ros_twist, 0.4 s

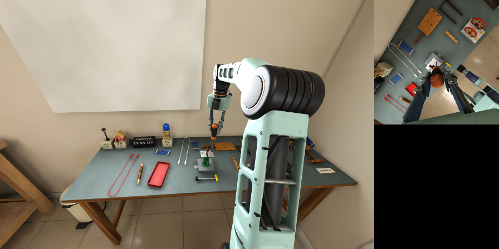R 538 -133 304, 0 0 -100, -68 -73 0, 32. Base. Camera 9 118 667, 84 -16 -51, -18 -98 0

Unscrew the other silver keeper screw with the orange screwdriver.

twist: {linear: {x: 0.000, y: -0.001, z: 0.002}, angular: {x: 0.03, y: 0.02, z: -2.14}}
gripper: {position: 0.000}
cmd_vel: {linear: {x: 0.000, y: 0.000}, angular: {z: 0.000}}
